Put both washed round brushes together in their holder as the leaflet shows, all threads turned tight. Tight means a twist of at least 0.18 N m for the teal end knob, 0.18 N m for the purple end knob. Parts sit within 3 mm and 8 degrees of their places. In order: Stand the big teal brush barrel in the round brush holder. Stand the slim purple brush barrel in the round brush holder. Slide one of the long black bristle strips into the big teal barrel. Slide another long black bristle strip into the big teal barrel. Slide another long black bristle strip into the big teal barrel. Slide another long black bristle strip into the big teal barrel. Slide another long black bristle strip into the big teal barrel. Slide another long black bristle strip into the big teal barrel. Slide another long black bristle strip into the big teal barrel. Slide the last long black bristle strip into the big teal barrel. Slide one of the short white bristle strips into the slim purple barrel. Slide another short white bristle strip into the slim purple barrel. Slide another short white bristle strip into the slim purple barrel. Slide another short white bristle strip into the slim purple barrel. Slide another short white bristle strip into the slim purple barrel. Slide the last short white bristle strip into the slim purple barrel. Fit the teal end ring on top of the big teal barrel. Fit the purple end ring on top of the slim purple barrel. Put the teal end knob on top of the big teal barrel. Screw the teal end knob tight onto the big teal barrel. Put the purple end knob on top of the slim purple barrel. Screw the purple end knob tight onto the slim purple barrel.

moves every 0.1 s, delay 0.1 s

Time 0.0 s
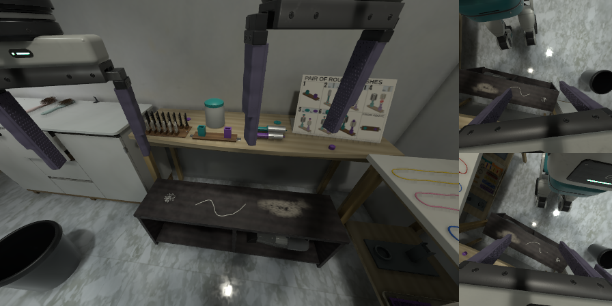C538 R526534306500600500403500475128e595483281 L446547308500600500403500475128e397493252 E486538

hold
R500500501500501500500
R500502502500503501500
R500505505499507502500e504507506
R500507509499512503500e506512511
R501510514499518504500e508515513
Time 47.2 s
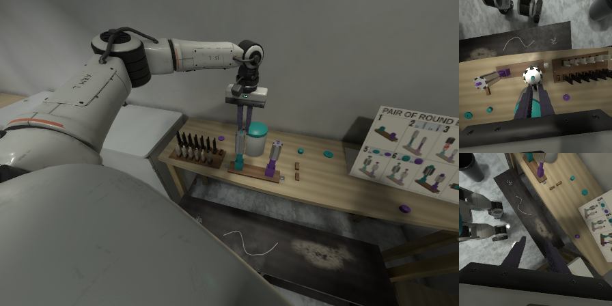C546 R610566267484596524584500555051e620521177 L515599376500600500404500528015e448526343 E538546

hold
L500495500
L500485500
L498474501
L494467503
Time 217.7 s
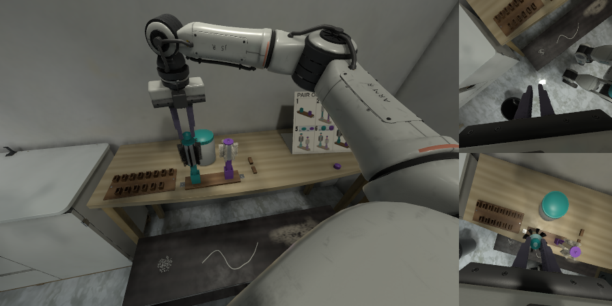C540 R467574361495598517595500532026e544516336 L393568269503600510595500468015e381517190 E465540

R500503500
R500503500
R500503500
R500503500
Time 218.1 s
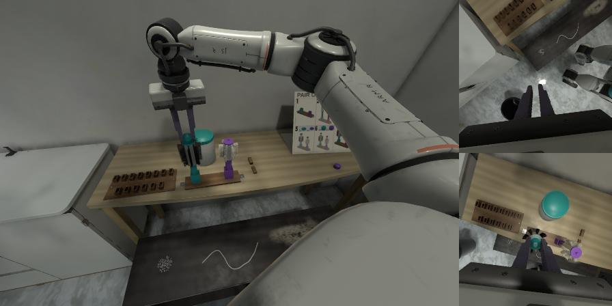C540 R467575361495598517595500532026e544517336 L393568269503600510595500468015e381517190 E465540

R500503500
hold
hold
R500501500500500500513
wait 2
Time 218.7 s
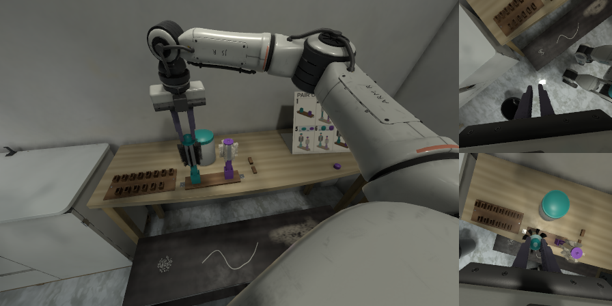C540 R467576361495598517595500531026e544517337 L393568269503600510595500468015e381517190 E465540

hold
hold
hold
R499500500500496500500
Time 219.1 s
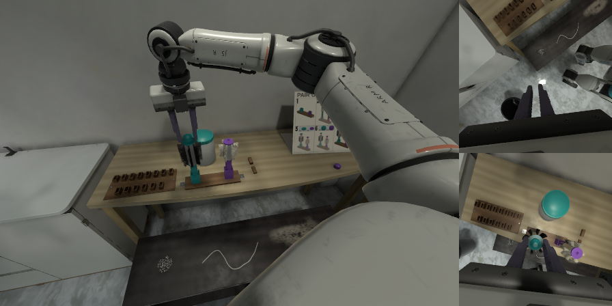C540 R467576361495598517595500531039e544517337 L393568269503600510595500468015e381517190 E465540

R499500500499490500500
R500500499498481499500
R500499499498473499500
R500499499497467498500
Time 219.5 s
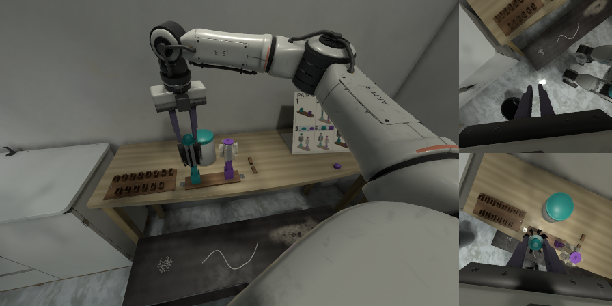C540 R467576361492599513586500551039e545519337 L393568269503600510595500468015e381517190 E465540

R500500499497463497500
R500501499497461496500
R500500499498461496500
R500499499499461496500
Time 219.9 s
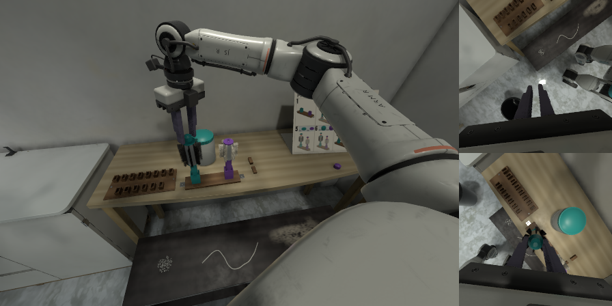C540 R467576361492600504546500589039e543521337 L393568269503600510595500468015e381517190 E465540

R501500499499460496500
R501500500500462496500
R501500500500465496500
R501499500500472496500
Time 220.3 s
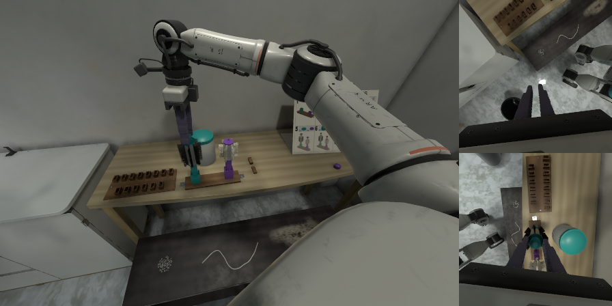C540 R467576360497600500490500599039e539522337 L393568269503600509595500468015e381517190 E465540

R500500500501480498500
R500500500501488499481
hold
R500500500500499500500
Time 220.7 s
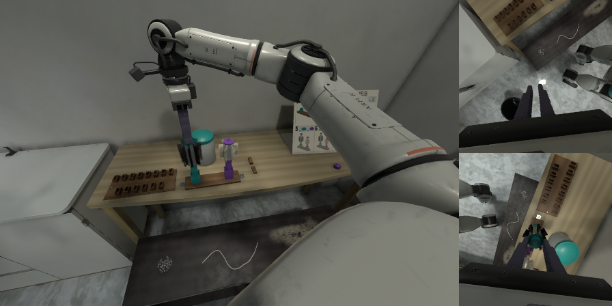C540 R467576360500600500464500593037e537522337 L393568269503600510595500468015e381517190 E465540

hold
hold
hold
R500500500500509500490
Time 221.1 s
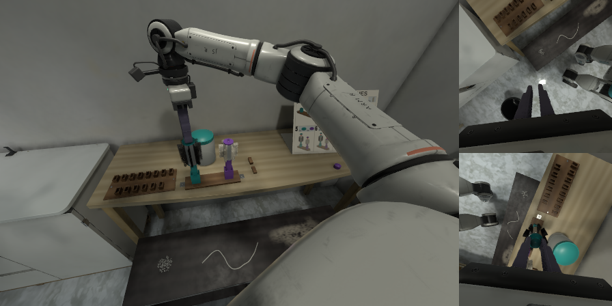C540 R467576360500600500463500593026e537522337 L393568269503600510595500468015e381517190 E465540

R500501500500523500500e500495499
R500501500500537500500
R500501500500547500500
R500501500500551500500
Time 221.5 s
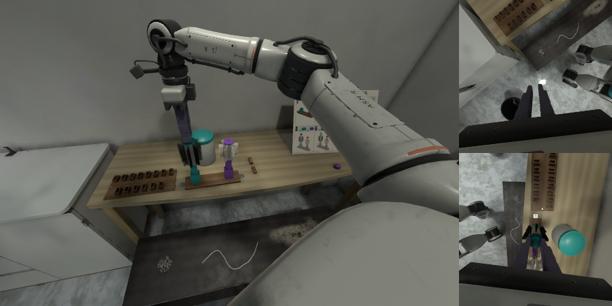C540 R467576361500600500514500599026e537520336 L393568269503600510595500468015e381517190 E465540

R500501500500552500500
R500501500500553500500
R500501500500553500500
R500501500500553500500
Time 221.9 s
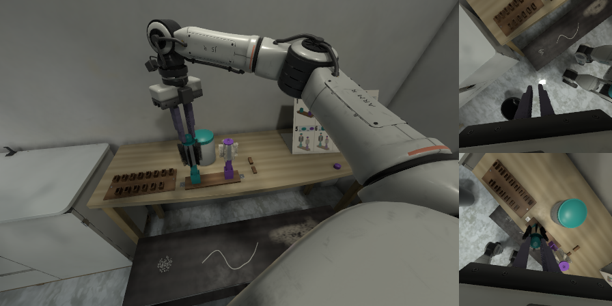C540 R467576361500600500580500559026e537519336 L393568269503600510595500468015e381517190 E465540

R500501500500553500500
R500501500500552500500
R500501500500552501500e501494499
R500501500500553501500
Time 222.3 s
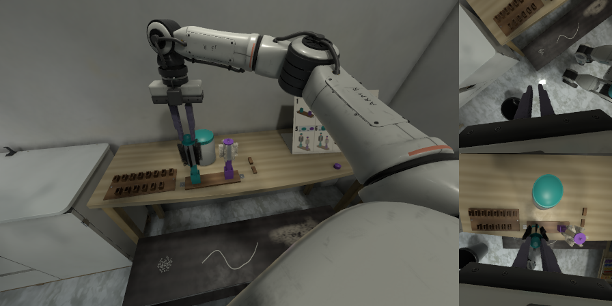C540 R467576361500600500599500484026e537517336 L393568269503600510595500468015e381517190 E465540

R500501500500553500500
R499501500500553500500
R499501500500553500500
R500501500500550501500
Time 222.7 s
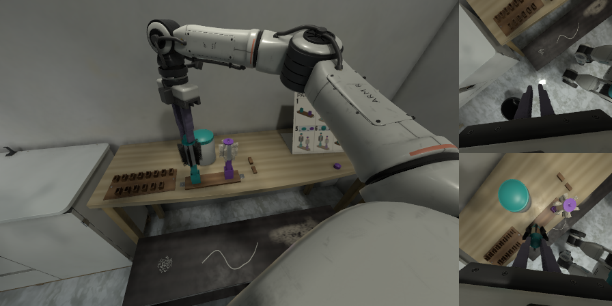C540 R467576361500600500557500418026e537516335 L393568269503600510595500468015e381517190 E465540

R500501500500546501500
R500501501500534500500
R499501501500516500500
hold
